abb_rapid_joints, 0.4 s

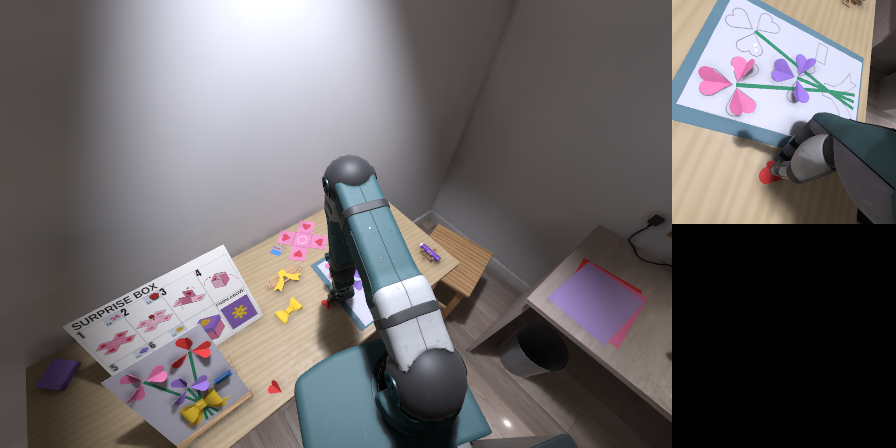R joints -3 65 118 -3 99, 419 52 17, 6 60 -80, -8 -79 -60, 0, tips 15 40 125, 17 52 126, 6 44 73. Torso joints 818. Base. Camera 13 152 962, 61 -17 -78, -28 -96 0
MoveAbsJ [-3.4,65.2,118.0,-3.3,98.9], vmax, fine, tool0;
g_MoveTo 0.0;
Set_thumb [15.2,40.3,124.6];
Set_index [17.2,51.8,125.7];
Set_middle [6.1,43.6,72.8];
Set_torso [817.9];
Set_base [0.0,0.0,0.0];

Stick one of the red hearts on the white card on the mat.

MoveAbsJ [-3.4,63.1,119.4,-2.6,98.9], vmax, fine, tool0;
Set_thumb [16.0,48.9,121.9];
Set_index [18.4,42.6,123.2];
Set_middle [6.1,43.6,68.5];
